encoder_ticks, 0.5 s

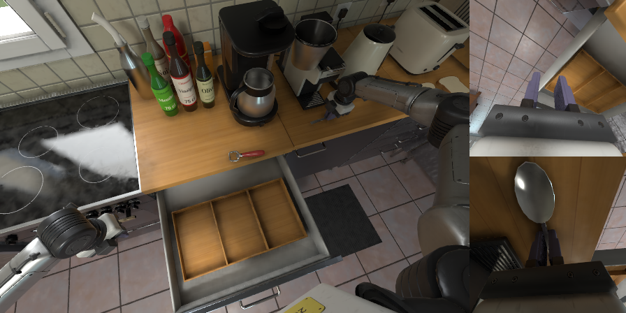R joints 68 67 -100 62 97 -60 -89, 480 -624 921, 0 0 -100, -99 11 0, 8. L joints 56 59 -77 125 67 -86 80, 390 260 1004, 0 0 -100, 26 -97 0, 28. Torso joints 466. Base. Head -27 65. Camera 214 -28 1593, 38 -19 -91, -46 -89 0
2827,2809,911,2759,3149,1368,1031,8,2687,2722,1174,3473,2808,1066,2956,28,466,0,0,2048,1740,2788

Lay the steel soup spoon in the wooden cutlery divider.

2848,2828,918,2787,3135,1343,1044,0,2687,2722,1174,3473,2808,1066,2956,28,466,0,0,2048,1738,2788
